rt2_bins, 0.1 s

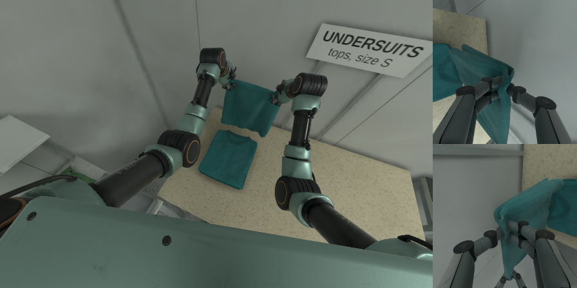R 708 -171 428, 70 12 -70, -71 24 -67, 1, tips 0 -8 142, 12 10 145, -12 10 145. L 771 32 427, 61 -29 -74, 70 -24 67, 1, tips 0 9 143, 12 -9 145, -12 -10 145. Base. Head 9 57. Camera 124 12 879, 53 8 -84, 15 -99 0

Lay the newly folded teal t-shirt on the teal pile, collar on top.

0 128 128 128 128 128 128 255 128 128 128 128 128 128 128 128 128 128 128 128 128 128 128 255 128 128 128 128 128 128 128 128 128 127 130 131 128 128
